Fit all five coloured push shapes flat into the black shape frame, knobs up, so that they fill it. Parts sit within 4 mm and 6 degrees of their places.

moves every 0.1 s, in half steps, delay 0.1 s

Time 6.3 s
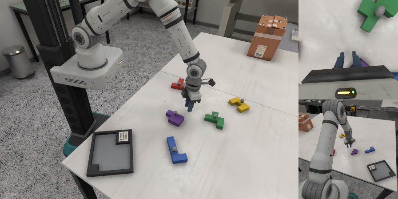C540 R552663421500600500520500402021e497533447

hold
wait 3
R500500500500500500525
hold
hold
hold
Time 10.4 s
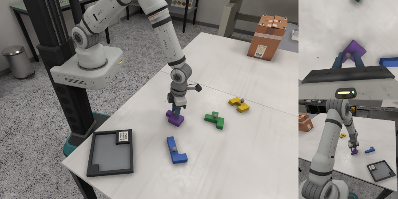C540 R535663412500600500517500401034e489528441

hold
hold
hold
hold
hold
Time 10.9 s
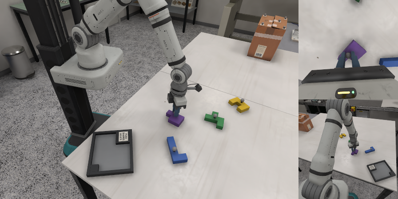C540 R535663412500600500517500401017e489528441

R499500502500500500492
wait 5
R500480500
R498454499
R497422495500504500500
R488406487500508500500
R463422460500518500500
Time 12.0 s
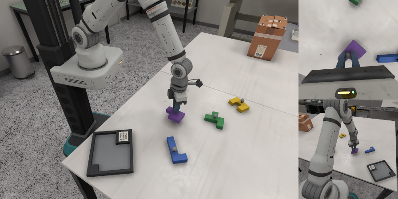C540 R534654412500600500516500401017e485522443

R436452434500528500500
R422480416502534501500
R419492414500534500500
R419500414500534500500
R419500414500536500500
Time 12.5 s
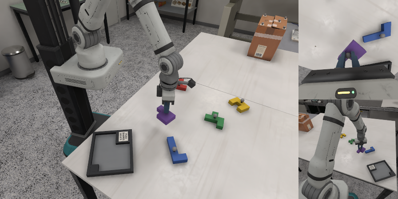C540 R519642395500600500492500400017e472515438

R419500414499536502500
R419500414499534502500
R417500413500534500500
R417500413500534500500
R419504414499534502500
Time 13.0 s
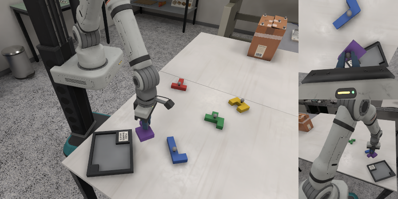C540 R497643372501600501461501408017e461517426

R423512418499534502500
R440532435500528500500
R458550456500520500500
R481552479499512502500
R495542493
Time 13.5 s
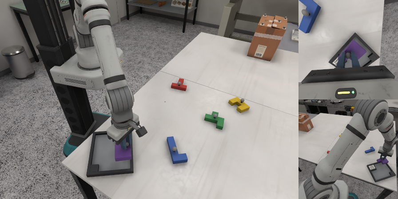C540 R480649354501600501438501421017e453524414

R500522500
hold
hold
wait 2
R500502500
R498504499497500500500
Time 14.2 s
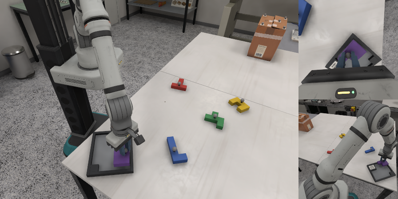C540 R479655353500600500436500423017e454527411

R498508499
R498508499
R499510502
R500510500
R500510500
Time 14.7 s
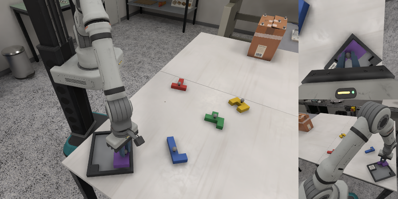C540 R479657353500600499436499423017e454528411

R500510500
R500510500
R501510498
R503510497500498500500
R503510500
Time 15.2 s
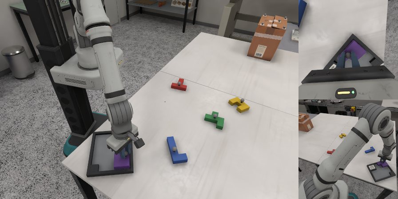C540 R479660353500600499436500423017e455530409

R502508501
hold
R500500500
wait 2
R500500500500500500514
R500500500500500500511
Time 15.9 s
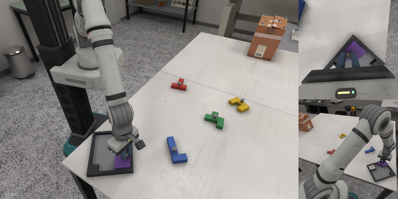C540 R479661353500600499437500422017e456531408

hold
hold
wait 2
R500488500
R500466500
R513446506498498499505
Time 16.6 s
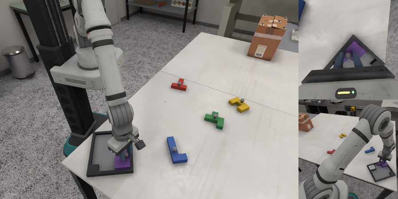C540 R479661353500600499437500422028e455531409

R538436520497492497500
R568448538497486495500
R590470552495484493500
R602490556495482493500
R608498559497482492500
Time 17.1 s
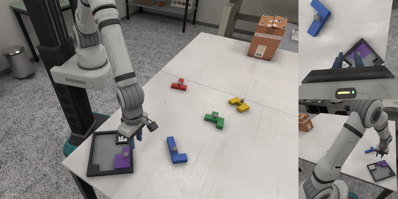C540 R492648359504600497444499417033e459522418

R608500559497482492500
R608500559497482492500
R608500559495482490500
R608500559496482489500
R607500560498482490500
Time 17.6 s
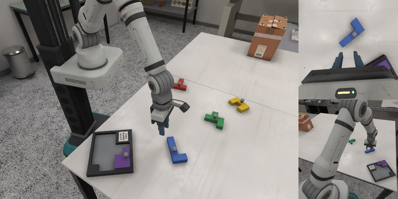C540 R520648375511599494458499409033e471522427

R608500562498482490500
R609500560498482490500
R608498559498482490500
R608498559498482490500
R609498560498482490500
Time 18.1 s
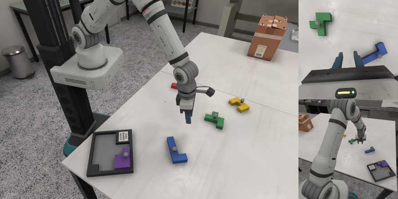C540 R549648391520598494473500404033e484526436

R608500562498482490500
R608500562498482490500
R608498562501482490500
R609498560501482490500
R608498559501482490500
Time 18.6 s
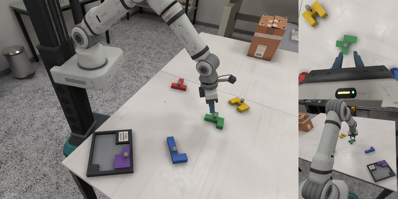C540 R577648407528596497489500401033e496533444

R608500562501482490500
R608498562499482489500
R608498562499482489500
R607500560501482490500
R605504559502482491500
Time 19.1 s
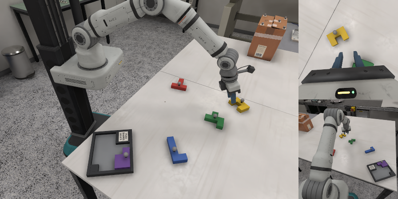C540 R605647423536593502505500400033e508547451

R589510550502484491500
R564516536501488493500
R536516520500494494500
R515508507
hold
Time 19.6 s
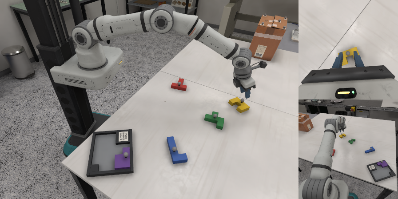C540 R625650435541591507517500402033e517565455

hold
hold
R500500500
R500502500
R499510502
R499522502
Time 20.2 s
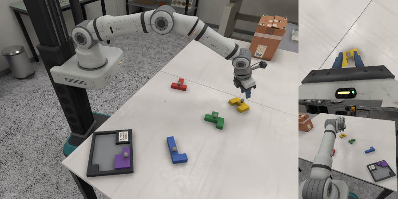C540 R626651435542591507517500402033e517565455

R499536502
R502544501
R502540501
R499532502
hold
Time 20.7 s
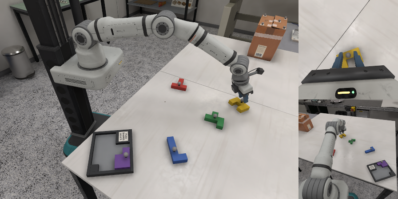C540 R626660435541591507517500402033e519571455

R498506499
hold
R500500500500500500476
hold
hold
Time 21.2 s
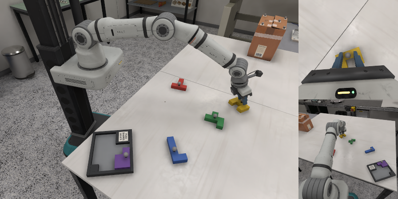C540 R625662435542591507517500402031e519572455

hold
hold
hold
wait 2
R500476500
R498450499
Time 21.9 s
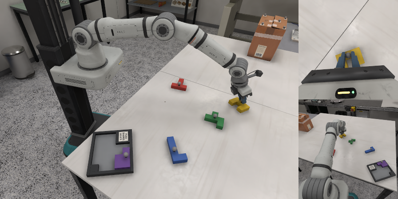C540 R625662435542591507517500402017e519572455

R488416495
R472404486
R440424469502504501500
R407458452502506501500
R389484441500506500500
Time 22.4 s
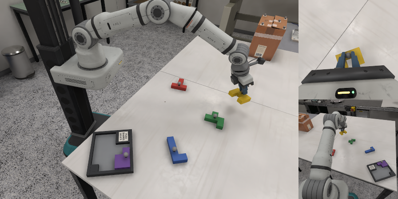C540 R617643431542591507516500401017e513555454

R387494442500506500500
R387500445500508503500
R388500443500508503500
R387498442500506500500
R387500442500506500500
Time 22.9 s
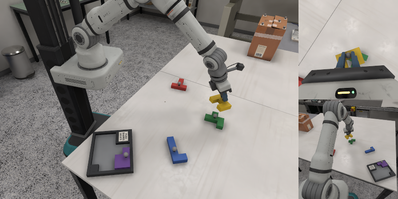C540 R588642415542591504509500400017e498534447

R387500442499506502500
R389500441499506502500
R389500441500508500500
R388500443502508501500
R388500443502506501500
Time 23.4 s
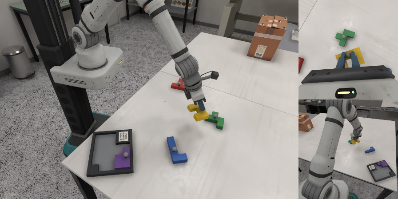C540 R558642400543590501503500400017e483523439

R388498443499506502500
R389498441499506502500
R389500441500508500500
R389502441500508500500
R388500443499506502500
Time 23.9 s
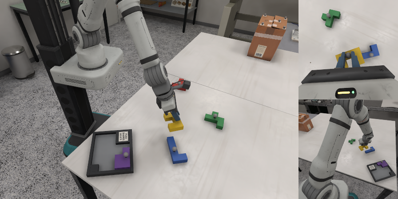C540 R529642385543590499497500400017e468517432

R388498443500506503500
R388500443502506501500
R389500441500508500500
R389500441500508500500
R389500441499506502500
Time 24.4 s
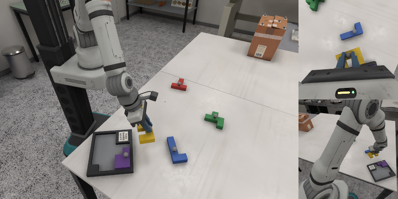C540 R500642369542591496491500400017e453515424

R389500441499506502500
R389502441500508500500
R392510444500508500500
R411530453
R437548466499504502500
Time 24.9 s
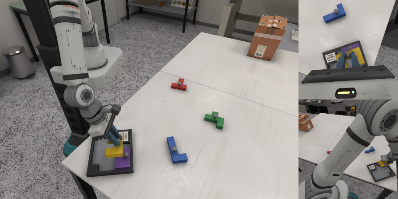C540 R471644355542591494485500401017e437517416

R468552483
R488544495
R500524500
R502508501
hold
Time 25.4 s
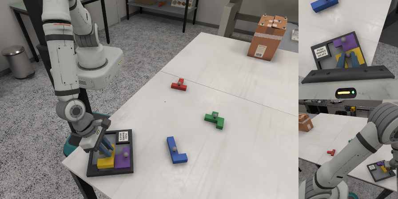C540 R465654351541591493484500401017e434524409

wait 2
R497500500
R497502500
R497506500
R500508500
R500510500
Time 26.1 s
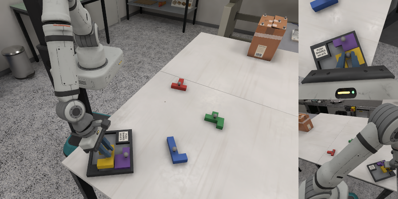C540 R465655351541591493484500401017e434524408

R500510500
R500510500
R500510500
R500510500
R500510500
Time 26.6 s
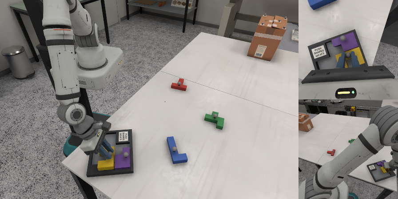C540 R465658351541591493484500401017e434527406

R500510500
R500510500500502500500
R500508500
R500506500
hold
